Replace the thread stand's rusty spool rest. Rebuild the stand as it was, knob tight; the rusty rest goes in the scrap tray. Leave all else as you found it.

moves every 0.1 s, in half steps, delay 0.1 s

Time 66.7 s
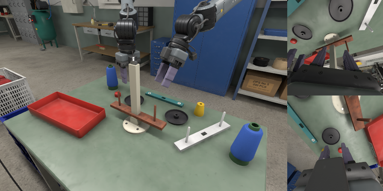C532 R485573406500600500423500436040e478488491 L515563377455583466540485410054e607484446

R458476464500482500500 L448492496482452545500
R456488463500482500500 L450492495483452543500
R457496461500482500500 L452496490486458540500
R460498465500482500500 L452498481489466532500
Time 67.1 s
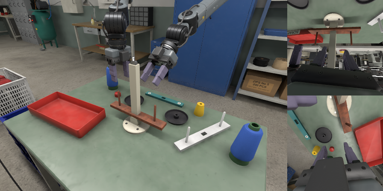C532 R475569398500600500432500426056e476488484 L504562376449561439573494432054e594484456

R467500470500486500500 L456500465493480519500
R471502476500490500500 L459504456498492506460
R481504482500492500500 L470504456500498500460
R487504489500494500500 L478504468500500500460
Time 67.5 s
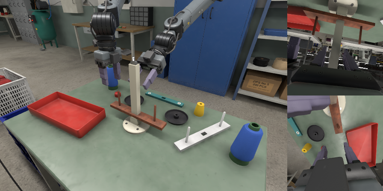C532 R468569392500600500440500420056e474488478 L495562368451552430582500443054e582485451

L490504487
L497500497500502500460
L500500500500502500465
hold
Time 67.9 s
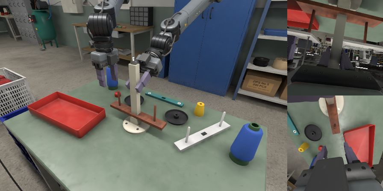C532 R467570391500600500442500419056e474488478 L493562365450552430581500442032e581486449

hold
hold
L500484500
L500464500
L501438503
